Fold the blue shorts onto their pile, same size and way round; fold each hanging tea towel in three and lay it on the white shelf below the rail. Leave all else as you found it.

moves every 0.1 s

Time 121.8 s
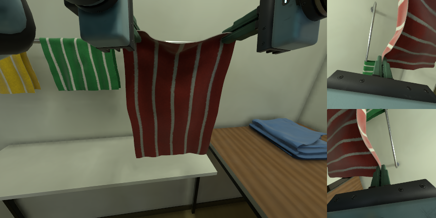C522 R529491333467525591497403526002e613512265 L482489329510525596503597475002e408511285 E500522

hold
hold
hold
hold
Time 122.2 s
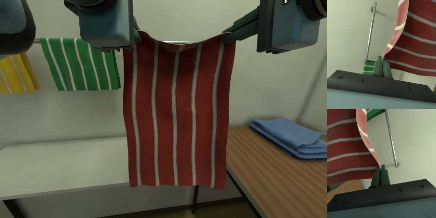C522 R529491333467525591497403526002e613512265 L482489329510525596503597475002e408511285 E500522

hold
hold
hold
hold
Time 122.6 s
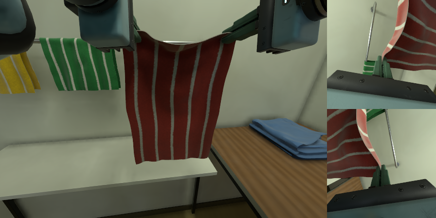C522 R529491333467525591497403526002e613512265 L482489329510525596503597475002e408511285 E500522

hold
hold
hold
hold
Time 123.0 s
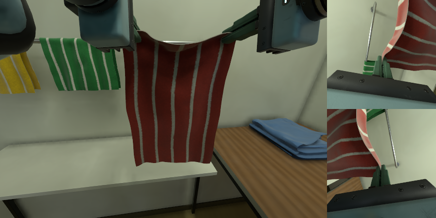C522 R529491333467525591497403526002e613512265 L482489329510525596503597475002e408511285 E500522

hold
hold
hold
hold
